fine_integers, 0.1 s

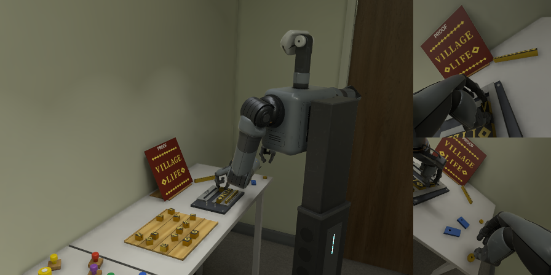R 458 -313 926, 2 0 -100, 92 40 2, 16, tips 17 31 124, 25 63 125, 6 63 125, -13 41 67. L 480 10 839, 4 1 -100, -78 -62 -4, 11, tips 16 -27 124, 25 -65 125, 6 -45 64, -14 -43 56. Base. Camera -853 1256 1613, 73 -62 -27, -64 -77 2
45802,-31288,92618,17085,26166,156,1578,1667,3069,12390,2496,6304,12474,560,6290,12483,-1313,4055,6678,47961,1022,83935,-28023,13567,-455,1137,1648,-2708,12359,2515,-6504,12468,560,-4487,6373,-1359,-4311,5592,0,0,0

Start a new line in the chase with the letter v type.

45830,-31281,92606,17087,26169,152,1578,1677,3075,12393,2487,6312,12473,560,6297,12481,-1331,4048,6616,48008,1024,83865,-28024,13563,-443,1559,1630,-2414,12362,2522,-6777,12466,560,-4495,6374,-1343,-4267,5630,0,1,-4
